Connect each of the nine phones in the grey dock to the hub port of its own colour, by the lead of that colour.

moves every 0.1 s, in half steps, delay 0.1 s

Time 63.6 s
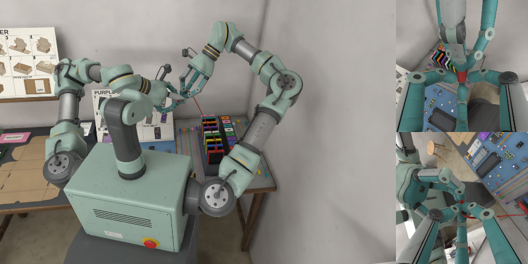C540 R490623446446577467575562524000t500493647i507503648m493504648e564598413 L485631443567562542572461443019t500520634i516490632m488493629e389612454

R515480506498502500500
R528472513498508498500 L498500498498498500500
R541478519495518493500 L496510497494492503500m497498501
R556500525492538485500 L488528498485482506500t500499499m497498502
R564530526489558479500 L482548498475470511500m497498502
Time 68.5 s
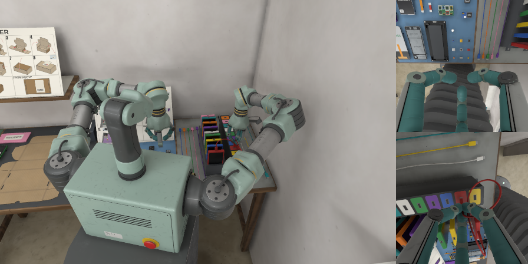C540 R548706475496600492449491414000t500493647i507503648m493504648e575624417 L464682446500600501580500561022t500520633i516490632m484491633e397634461

R497516492
R497522490
R499522492
R499522494
hold
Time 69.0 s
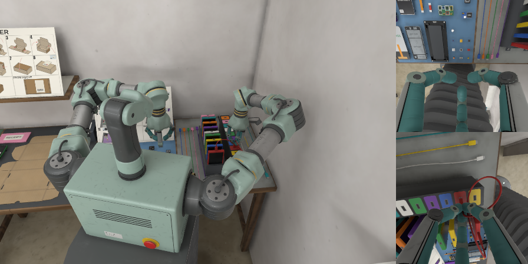C540 R548707474496600492450491414000t500493647i507503648m493504648e575625417 L464682446500600500580500561022t500520633i516490632m484491633e397634461

hold
R499518494
R499522492
R501524492
hold
hold
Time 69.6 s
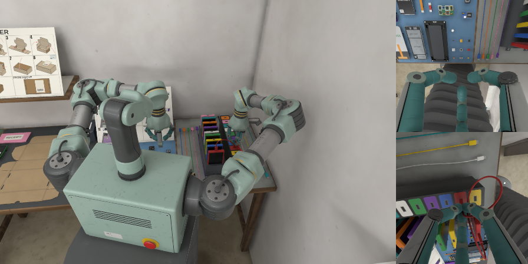C540 R548707474496600493449492414000t500493647i507503648m493504648e575625417 L464682446500600501580500561022t500520633i516490632m484491633e397634461

R499520494 L509512495496500499500e508524503
R499514494 L523528487494500499500
R498506496t500506496i490495493m509495494 L545560472488500498500
R496498499t500497498i500501497m499500497 L566588461482500498500
R496496499t500490499i507505498m493504499 L580612450477502497500
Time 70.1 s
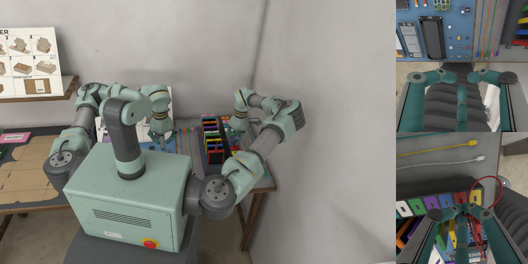C540 R548707474496600492449491414000t500493647i507503648m493504647e575625417 L468688444501600497580502561022t500520633i516490632m484491633e400639461

Rt500489500i508506499m491505500 L588624445475502497500
R498492498i509506500 L590630442475502497500
R498490496t500497500i505504500m496502500 L584634443477500497500
R498486496i502501500 L567640453481500496500
R498476498t500496500i503502500m496502500 L548644466487500496500e534616465
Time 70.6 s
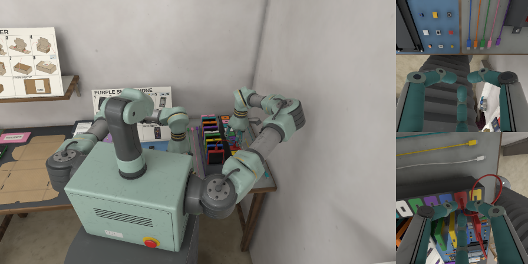C540 R548707474496600492450491414020t500482646i516509646m485509646e575624417 L485712434501598480580511559022t500520633i516490632m484491633e415659460

R498458498t500487500i510506500m489506500 L526632481e516600468
R496438499t500480500i517510500m482510500 L511610489
R496422499t500476500i521512500m479512500 L501572496
R496412497 L498538496
R498408496 L498514498500500500500
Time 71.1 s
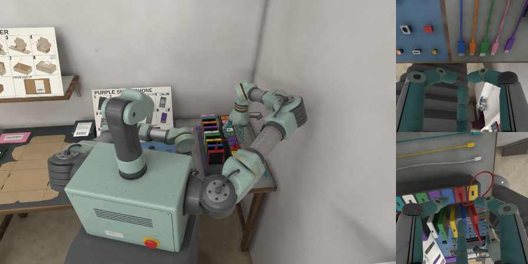C540 R547698475496600492450491414063t500459646i534519646m466519647e575620416 L490734431503597476580512558022t500520633i516490632m484491633e419677455

R498408496 L498504498
R493408495
R487408494
R478406489
R472406485
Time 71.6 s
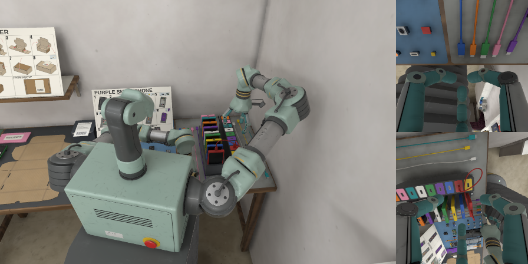C540 R547681474496600492450491414076t500454646i539523646m461522646e573611413 L490736431503597476580512558022t500520633i516490632m484491633e419679454

R467406482
R465408480t500504500i497498500m504498500
R464416484498506502500t500512500i490494500m510494500
R462428489495514507500t500512500m510494500
R463448497488532514500t500512500i490494500m510494500
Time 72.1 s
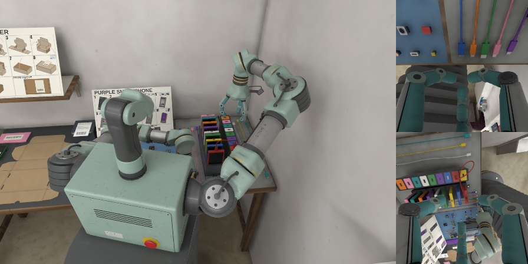C540 R541664471496600492449491415063t500461647i534520646m466519647e570601410 L490736430503597476580512558022t500520633i516490632m484491633e419679454

R462468503482546518500t500502499i497498499m504498499
R461484511479560523500t500506499i492496498m508496498
R461494513477566525500t500501500i500500501m501500500
R461498513475568527500t500504500i496498500m504498500
R463498511477564527500t500500501i500500501m499500501
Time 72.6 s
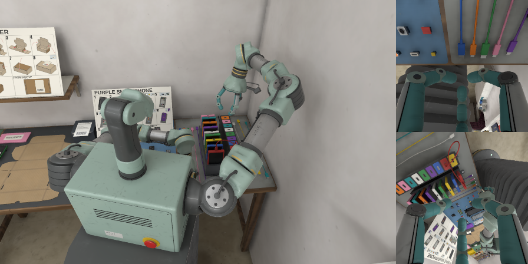C540 R534658473479596484426473438045t500470646i526515646m475515646e567601413 L490736431503597476580512558022t500520633i516490632m484491633e419679454

R471498508481552523500t500502500i497498500m502498500
R479498507486540516500t500500501i500500501m499501501
hold
Rt500499500i501501500
hold
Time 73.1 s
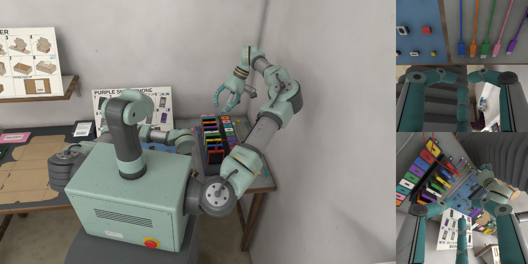C540 R529658474462591483416458466043t500471647i525515647m475515647e568606416 L490736431503597476580512558022t500520633i516490632m484491633e419679454

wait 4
R496498497
Re491496505
R495498495
hold
hold
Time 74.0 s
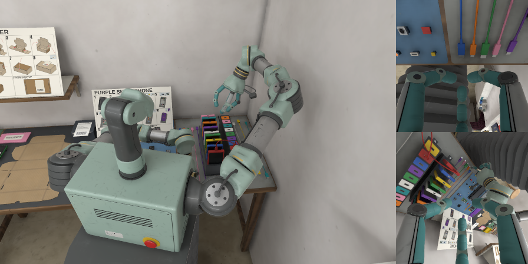C540 R529658474462591483416458467044t500470646i526515646m475515647e568606416 L490736431503597476580512558022t500520633i516490632m484491633e419678454

hold
hold
L497518494
L499538490
L498562484500498500500
L498572484
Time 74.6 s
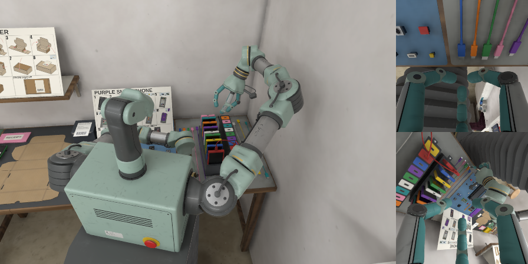C540 R529659474462591483416458466044t500470646i526515646m475515647e568606415 L490739430503597476580512558022t500520633i516490632m484491633e419680454

L496562486
L497544492
L498522498
L498510502
L497502510
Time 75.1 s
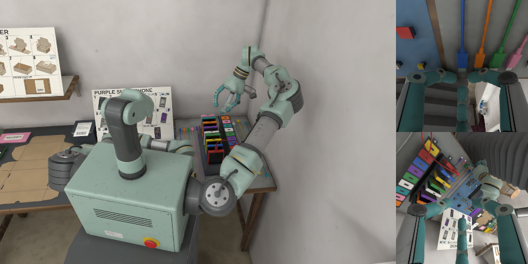C540 R529659474462591483416458467044t500470646i526515646m475515647e568606415 L490749428503597476580512559022t500520633i516490632m484491633e419686451

L495498521
L494498531
R496498499 L494498535
L496500529t500500501
L495502521
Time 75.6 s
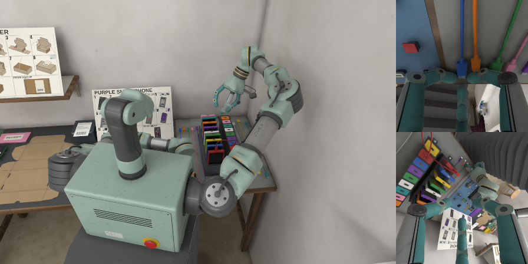C540 R529659474462591483416458467044t500470646i526515646m475515647e568606415 L490749433503597476580512559021t500519632i516490632m484491633e418685451

hold
L496504502
Lt500502501
Li501501501
hold
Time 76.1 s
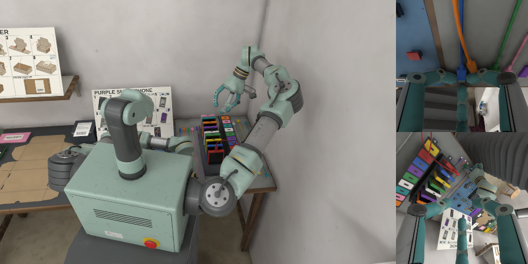C540 R528658474462591483416458466044t500470646i526515646m475515647e568606415 L489749435503597476580512559020t500518632i516490632m484491633e418685451

Lt500503502i502501502
L498502498
hold
hold
L498500498t500503503i503501502
L498498498t500500502i500502502m502501500
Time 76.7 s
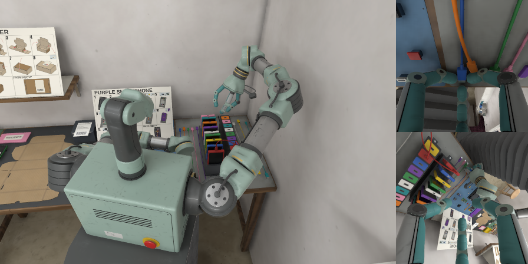C540 R528659474462591483416458466044t500470646i526515646m475515647e568606416 L489749435503597476580512559020t500518632i515490632m484491633e418685451

Lt500496501i497503501m504502500
Li496503500
Lt500495500i495503500m504503500
Lt500499499i498502498m501501499
Lt500497497i495504496m503502497
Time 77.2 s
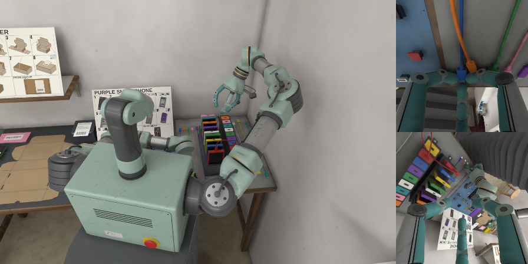C540 R528659474462591483416458467044t500470646i526515646m475515647e568606416 L489749435503597476580512559015t500516633i514491634m488493633e418684452

hold
Lt500496497i495505496m503502498
L498498496t500496498
Li496506497
hold
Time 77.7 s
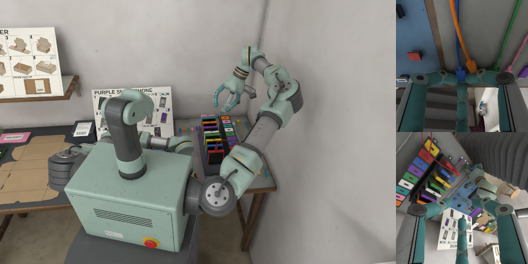C540 R528659474462591483416458467044t500470646i526515646m475515647e568606415 L489749435503597476580512559011t500516632i512490633m491495630e418685452

Lt500497499i498505498m499499501
hold
Li498506498
L498496498i497506497
L498492498t500496498m501500500
